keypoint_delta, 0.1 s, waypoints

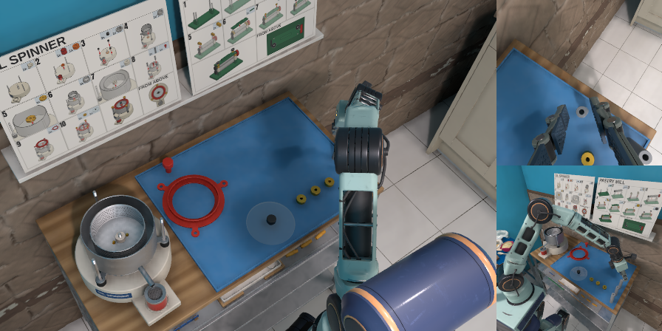R 365 1292 1046, 4 92 40, 100 0 -10, 37. Base. Camera 1445, 5 82 57, 100 -6 0

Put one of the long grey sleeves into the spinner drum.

R500548501500500499500500498 B501500500
